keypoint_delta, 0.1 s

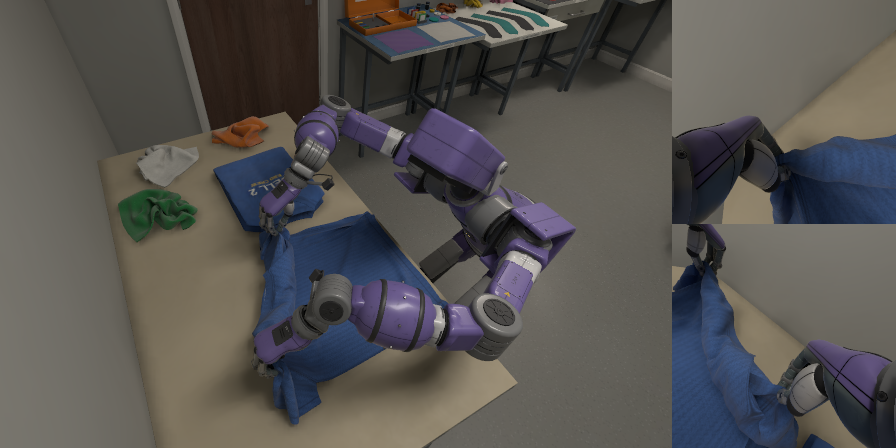R -139 760 694, -6 100 -4, -82 -8 -57, 0, tips 15 46 121, 19 58 125, 5 59 126, -13 53 122. L -113 770 342, -8 100 -3, 94 8 34, 0, tips 14 -45 121, 16 -60 125, 3 -57 124, -13 -54 122. Base. Camera 1697, 1 73 69, 100 -2 0

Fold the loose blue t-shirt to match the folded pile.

R494495496498500500498500500t504526486i500479490m500487494r500500500 L504495499500500500500500500t505472484i504524490m501508496r500500500
